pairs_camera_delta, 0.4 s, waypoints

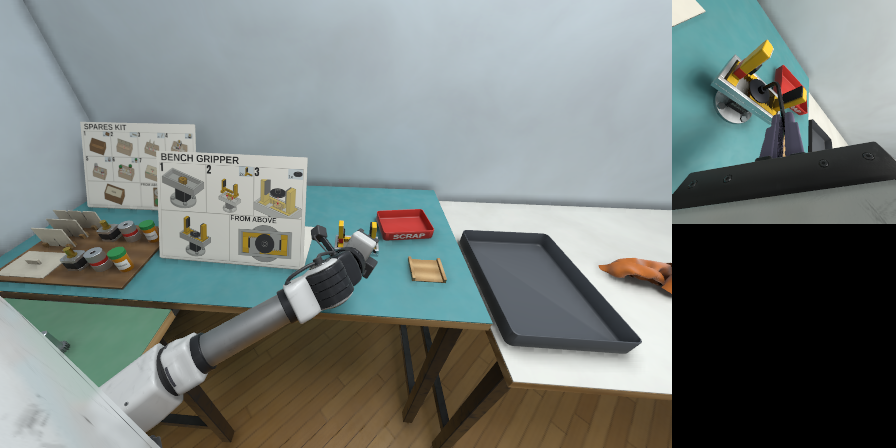R 74 51 621, 38 -20 90, 44 -82 -37, 5. Base. Camera 1388, 0 -79 -61

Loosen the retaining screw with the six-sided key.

position x=+9 y=-2 z=+1 rotation rx=+0.1 ry=-3.6 rz=-3.4 grip=-5
